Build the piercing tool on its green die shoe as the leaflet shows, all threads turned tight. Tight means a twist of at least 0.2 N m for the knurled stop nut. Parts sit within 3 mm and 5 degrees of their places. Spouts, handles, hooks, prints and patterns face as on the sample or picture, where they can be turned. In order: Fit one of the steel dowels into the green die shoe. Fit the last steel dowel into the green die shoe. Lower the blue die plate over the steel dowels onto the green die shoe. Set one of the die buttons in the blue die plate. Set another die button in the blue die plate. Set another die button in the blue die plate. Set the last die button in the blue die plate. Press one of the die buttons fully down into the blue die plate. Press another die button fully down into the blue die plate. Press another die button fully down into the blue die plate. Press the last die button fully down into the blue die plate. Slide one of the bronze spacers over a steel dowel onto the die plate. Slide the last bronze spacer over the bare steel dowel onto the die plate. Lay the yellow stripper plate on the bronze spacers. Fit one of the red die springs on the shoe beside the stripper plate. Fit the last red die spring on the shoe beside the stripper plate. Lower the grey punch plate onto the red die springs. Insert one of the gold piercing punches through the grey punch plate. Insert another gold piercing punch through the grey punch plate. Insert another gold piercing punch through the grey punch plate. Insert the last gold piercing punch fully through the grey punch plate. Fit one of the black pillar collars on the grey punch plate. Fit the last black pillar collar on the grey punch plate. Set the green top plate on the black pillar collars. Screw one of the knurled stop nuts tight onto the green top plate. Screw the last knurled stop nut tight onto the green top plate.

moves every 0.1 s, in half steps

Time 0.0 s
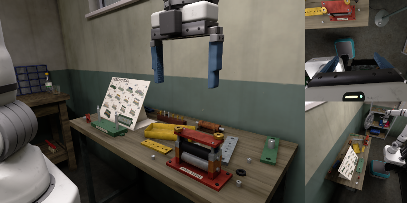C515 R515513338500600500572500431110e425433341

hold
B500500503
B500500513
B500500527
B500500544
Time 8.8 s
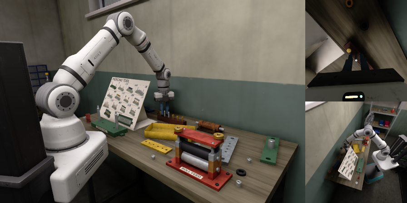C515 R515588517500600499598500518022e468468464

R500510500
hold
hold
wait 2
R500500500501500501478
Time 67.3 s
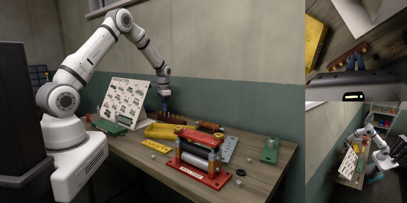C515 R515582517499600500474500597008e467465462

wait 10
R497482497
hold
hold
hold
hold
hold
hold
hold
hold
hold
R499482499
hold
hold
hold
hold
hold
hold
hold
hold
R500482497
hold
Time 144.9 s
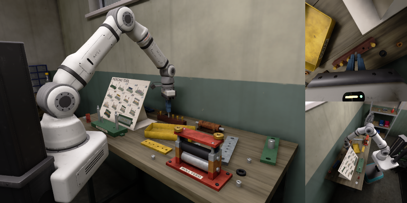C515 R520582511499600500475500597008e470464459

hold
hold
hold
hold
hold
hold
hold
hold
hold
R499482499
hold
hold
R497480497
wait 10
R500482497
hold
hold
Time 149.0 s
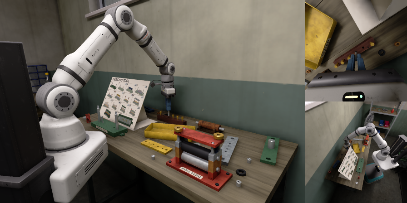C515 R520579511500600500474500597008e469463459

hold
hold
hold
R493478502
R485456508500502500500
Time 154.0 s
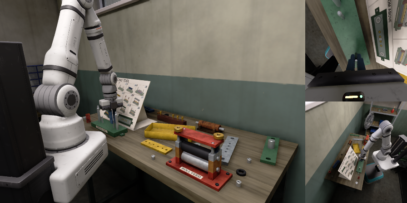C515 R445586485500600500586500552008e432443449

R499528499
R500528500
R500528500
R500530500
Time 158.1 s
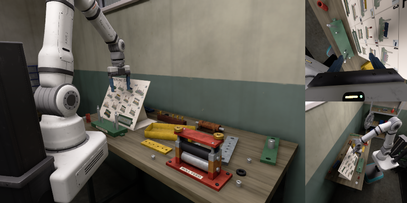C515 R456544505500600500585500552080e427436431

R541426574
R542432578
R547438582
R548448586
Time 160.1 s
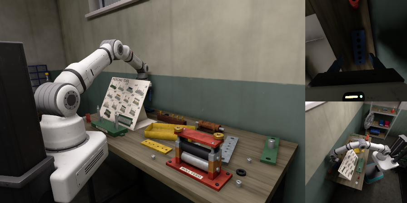C515 R482583575500600499584501555080e451492493

R499534510
R499516504
hold
hold
R500498500
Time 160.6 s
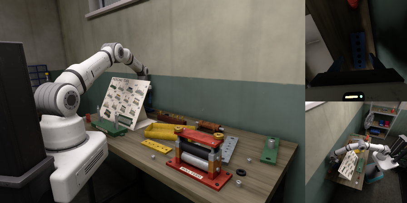C515 R482586576500600500584500555080e451496495

hold
R500500500
R500512497
R500526494500498500500
R500538494
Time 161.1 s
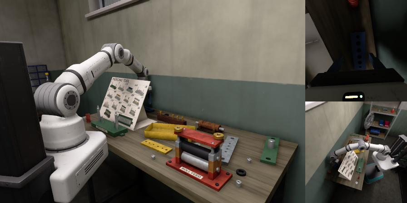C515 R482589576500600500583500555080e451497495

R500540497
R499534499
R500522500
R500512500
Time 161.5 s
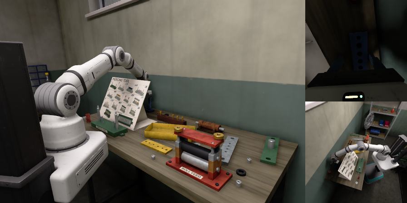C515 R482596576500600500583500556080e452500496

hold
hold
hold
hold
R500498500500500500460
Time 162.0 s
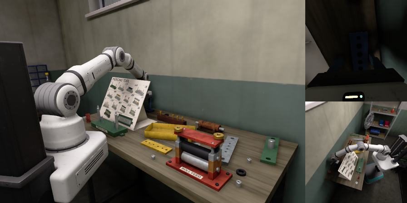C515 R482597576500600500583500556080e452501496

R500498500500500500460
R500500500501500501460
R500500500501500501460
R499500499500500500460
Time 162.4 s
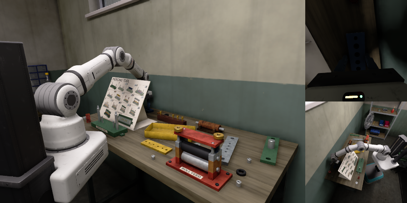C515 R482597576500600500583500556050e452501496

R499500499500500500460
R499500499500500500460
R500500500500500500490
R500500500500500500490
R500500500500500500490
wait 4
R501476499
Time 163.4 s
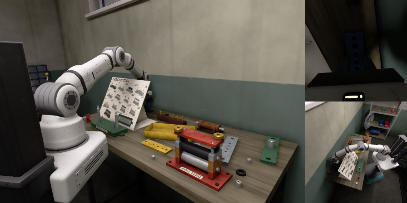C515 R482597576500600500583500556047e452501496

R501448496
R503414491501498499500
R501390484
R502382477500498500500
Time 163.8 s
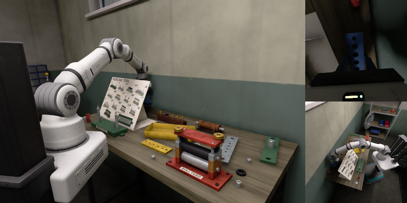C515 R482579573500600500582500557047e451491492

R503384470
R502388463500498500500
R501390457500496500500
R498394452
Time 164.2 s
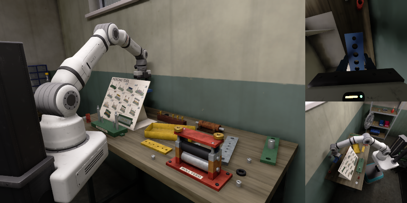C515 R483556565500600500581500558047e449475483

R495396446500498500500
R488402440500496500500
R482406431
R475416424500496500500
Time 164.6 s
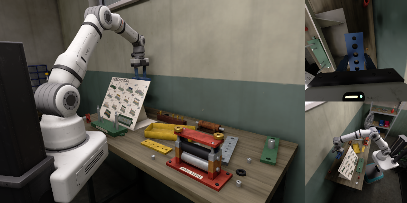C515 R480536552500600500580500560047e445459470

R466426419
R454442414500496500500
R444458410
R437478409499496501500
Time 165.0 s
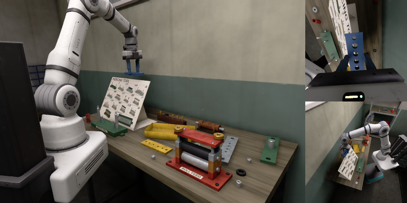C515 R470526534500600501578499562047e437445452

R433494410499496501500
R430510413499496499500
R431524416499496499500
R431538422499496501500
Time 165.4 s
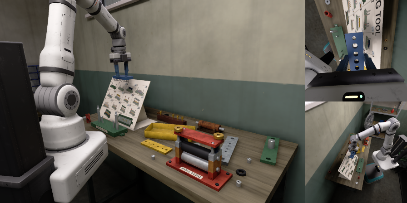C515 R455530515501600500576499564047e428437435

R432548429499496501500
R437560436500496500500
R441570443500496500500
R450582451499496501500
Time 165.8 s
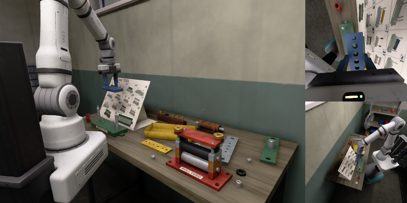C515 R442545502500600500574499567047e423435427

R459590462499496501500
R466596471500496500500
R474598478500496500500
R484594485
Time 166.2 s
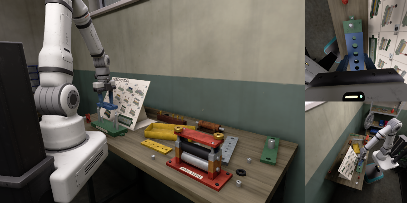C515 R435567496500600500573500569047e423437435

R491582492500498500500
R497560494
R500538497
R501516499
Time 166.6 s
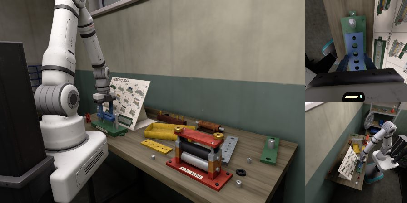C515 R435580496500600500572500569047e425441448

R500502500
hold
hold
R500490500
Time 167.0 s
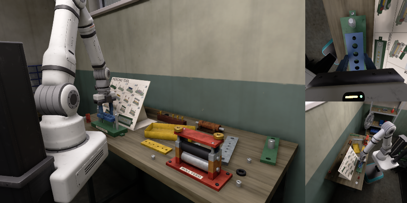C515 R435580496500600500572500569047e426442448

R500486500
hold
hold
hold
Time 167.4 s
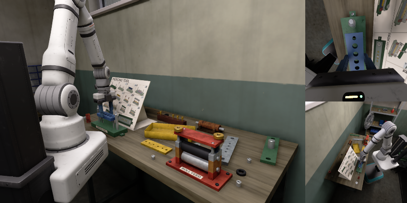C515 R435579496500600500572500569047e425441447

hold
R499498499
R500502500
R500504500
R500506500
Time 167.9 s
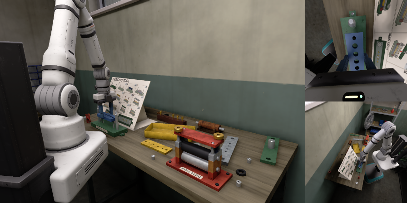C515 R435580496500600500572500569047e426441448

R499506499
R499506499
R500506500
R501508499
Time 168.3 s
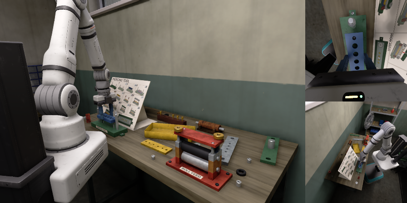C515 R434582496500600500572500569047e426442450

R501510499
R500510500
R500510500
R500508500
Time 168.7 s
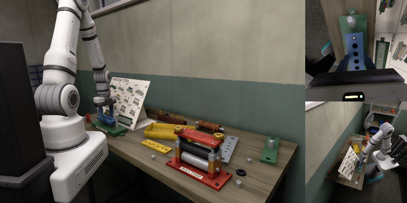C515 R434584496500600500572500569047e426444452

R500508500
R500508500
R500510500
R500510500
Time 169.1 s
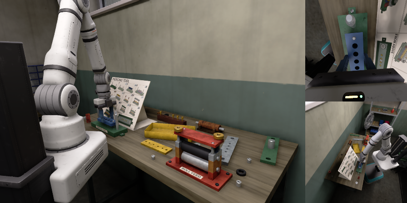C515 R434586496501600500572500569047e427445455

R500508500
R500512500
R500512500
R500510500
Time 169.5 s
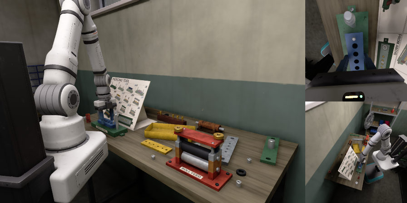C515 R435589496501600500572500569047e427446457

R500508500
R500506500
hold
R500502500
hold
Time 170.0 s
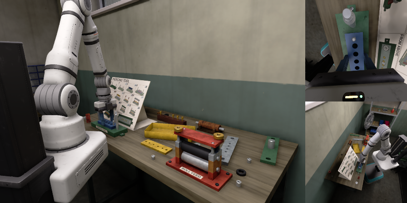C515 R434590496500600500572500569047e427447458

hold
R500502500500500500510
R500500500500500500509
hold
R500496500
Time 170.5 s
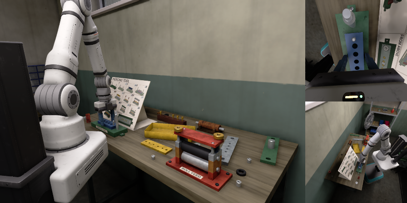C515 R434590496500600500572500569056e427447458

R501480499
R504462496
R516442482500502500500
R530428468500504500500
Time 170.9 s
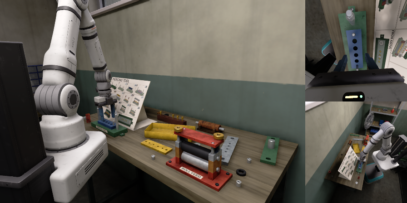C515 R437581494500600500573499568056e427443450

R546426450499506501500
R557434439499506501500
R566446433500508500500
R570458428499508499500
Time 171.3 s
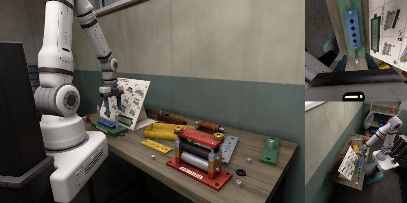C515 R449567480500600501576500565056e427436430

R574470424499508499500
R574480421499508499500
R575490419500508500500
R575502417499508499500
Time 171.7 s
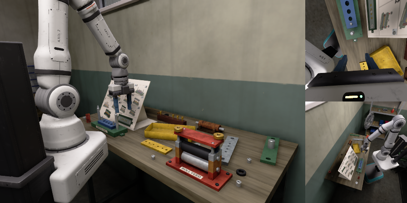C515 R465564464499600501580500560056e427433419

R575512417499508499500
R572518417499508499500
R569524417499508499500
R566530414497508500500
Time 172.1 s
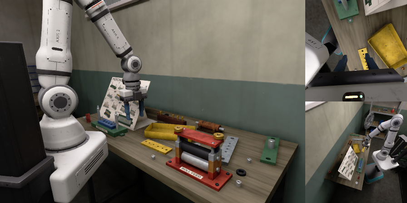C515 R480568446500600501583500555056e432434417

R563538414497508500500
R558542414499506499500
R551548413499506499500
R544550412499506499500
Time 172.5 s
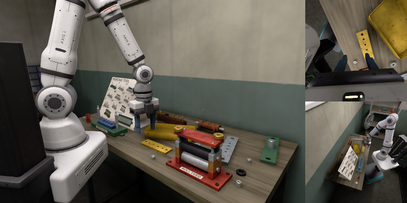C515 R492577427499600501586500551056e446437416

R534550420499506499500
R523546431499504499500
R515536449499502499500
R512524467
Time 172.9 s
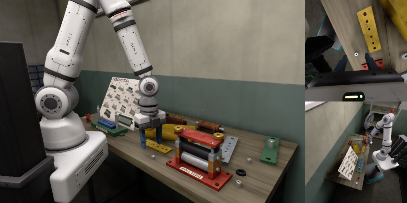C515 R497585414500600500587500549056e459441411

R507512484
hold
hold
hold
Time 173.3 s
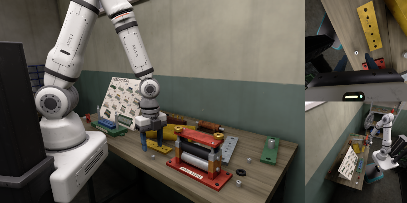C515 R497586413500600500587500549056e461442410

R501514499500500500471
R501530499
R501538499
R501536499
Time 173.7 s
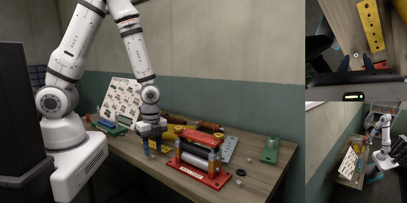C515 R497592413500600500587500549037e466445411

R499528499
R500520500
R500510500
hold
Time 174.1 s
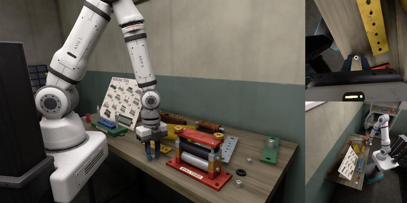C515 R497596412500600500587500549027e472448411

hold
R500500500500500500473
hold
hold
hold
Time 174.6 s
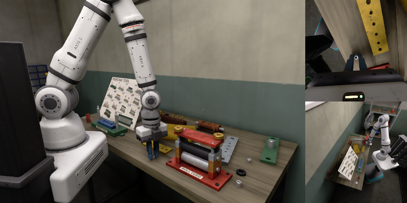C515 R498596412500600500587500549015e472448411

hold
hold
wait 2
R497478506
R496458516
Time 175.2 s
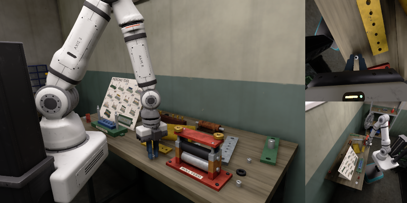C515 R497595413500600500587500549014e470447411

R490444540
R484442567
R479448587
R475456594
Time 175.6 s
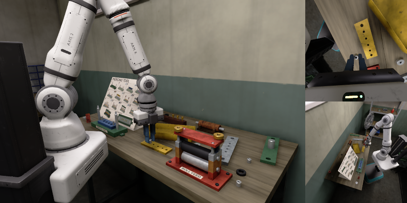C515 R494583426500600499587500549014e455440416

R472464597
R470470600
R464474600
R461476600
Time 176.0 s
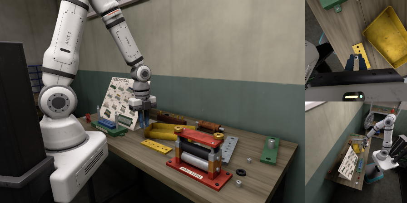C515 R487576447500600499587500549014e445438423

R457480599
R453484598
R447490595
R441494593
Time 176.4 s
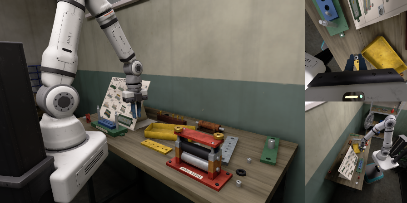C515 R477572467500600500587500549014e440437429

R435498587
R429502585
R423510576
R418516571
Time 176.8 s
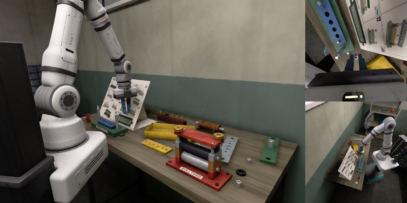C515 R462572485500600500587500549014e435439438

R412522563500502500500
R409528554
R407532547501500501500
R408534540
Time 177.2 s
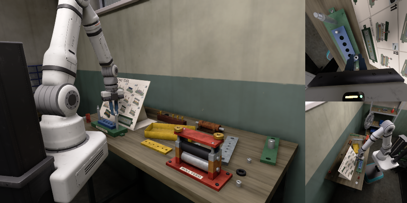C515 R443578497501600500588500548014e429442448

R419532531
R436528522
R459524514
R480518506
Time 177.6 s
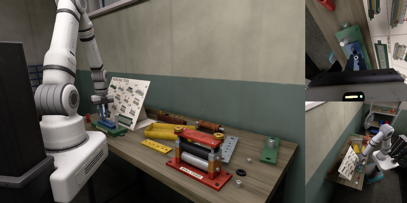C515 R429584502500600500588500548014e423445455

R493510502
hold
hold
hold
R500502500
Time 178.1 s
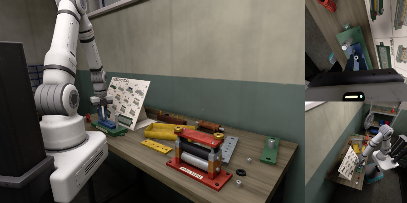C515 R428585502500600500588500548014e423445457

R500504500
R499508501
R500512500
R500512500
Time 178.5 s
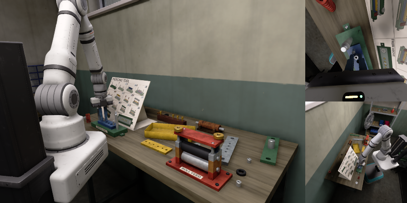C515 R428587503500600500588500548014e423446458

R500512500
R500514500
R500518500
R500520500
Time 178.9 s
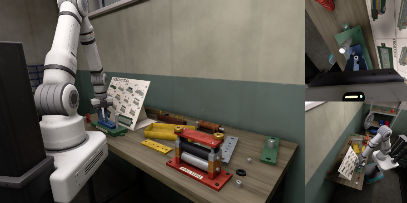C515 R428588503500600500588500548014e424447460

R500520500
R500520500
R500518500
R500510500
R500500500
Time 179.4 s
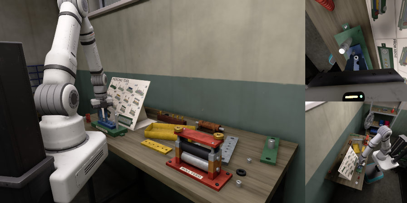C515 R428588503500600501588500548014e423447460

R500498500
hold
hold
R500498500500500500513
hold
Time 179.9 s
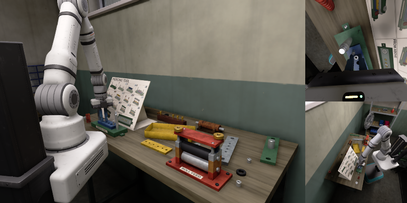C515 R428588503500600500588500548014e423447459

hold
hold
hold
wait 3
R501494499
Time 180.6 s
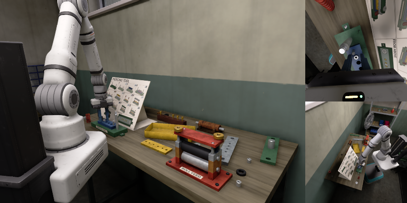C515 R428588503500600500588500548027e423447459

R504482498
R517472494
R541466486
R564462475
